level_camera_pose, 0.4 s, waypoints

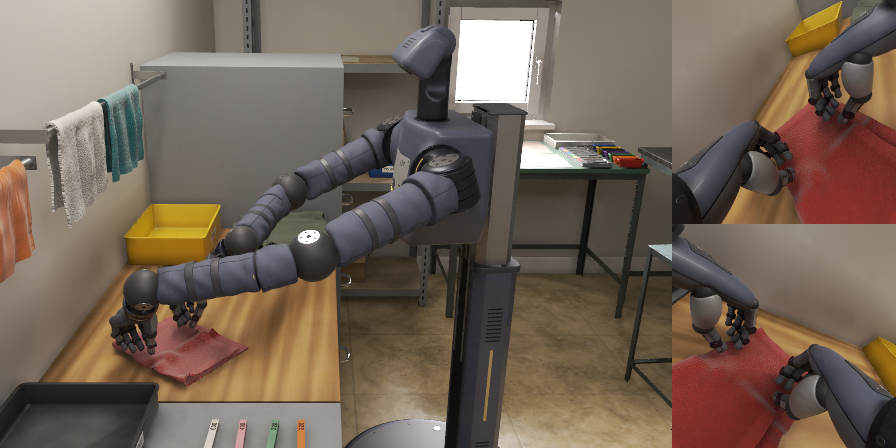R -321 686 1300, -11 98 -15, -95 -6 30, 10, tips 15 35 124, 21 60 125, 4 59 125, -13 60 121, -28 60 109. L -382 691 1202, 9 98 16, 66 6 -75, 11, tips 15 -34 124, 22 -60 125, 4 -61 125, -12 -60 121, -28 -63 110. Base. Camera 731, 0 33 94, 100 -1 0
R420672575489598485405494530010t500500500i500500500m500500500r500500500l500500500 L405673551509598516566506425011t500500500i500500500m500500500r500500500l500500500 B500500500

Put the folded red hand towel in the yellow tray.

R420670575489598486405493531024t500493500i500506500m500506501r500507500l500508500 L405672550508598516565507424025t500508500i499493500m500494500r500493500l500494500
